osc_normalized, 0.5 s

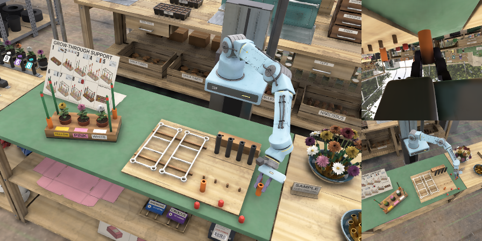R 778 330 68, 71 -19 -68, 26 97 0, 22. Base. Camera 1701 329 1064, -73 -27 -63, -39 92 5

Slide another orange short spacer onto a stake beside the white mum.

[-0.010, -0.273, 0.139, 0.000, 0.001, -0.015, 1.00, 0.000, 0.000, 0.000]
